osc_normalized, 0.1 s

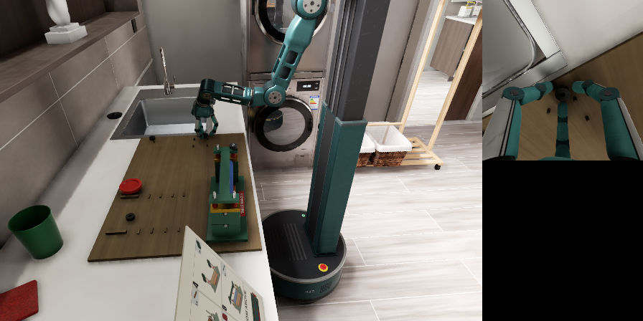R 481 -84 32, 0 0 -100, -48 88 0, 38, tips 0 -28 153, 24 14 153, -23 14 152. Base. Camera 410 1110 672, -6 -83 -56, -100 9 -2

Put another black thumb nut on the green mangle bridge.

[0.000, 0.000, 0.000, 0.000, 0.000, 0.000, 0.48, 0.000, 0.000, 0.000, 0.000, 0.000, 0.000, 0.000, 0.000, 0.000, 0.000, 0.000, 0.000]
